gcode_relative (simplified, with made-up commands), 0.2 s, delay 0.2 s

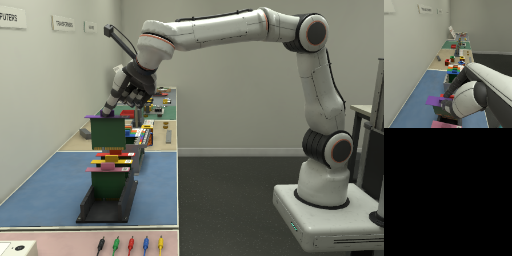R 728 -17 289, 58 -8 -81, -14 -99 -1, 0, tips 21 54 176, 23 79 178, 9 64 90, -15 61 80, -32 60 72. Camera 566 961 492, -8 -96 -26, -100 8 2

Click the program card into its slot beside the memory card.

G91 G1 X-1.3 Y-48.8 Z0.5
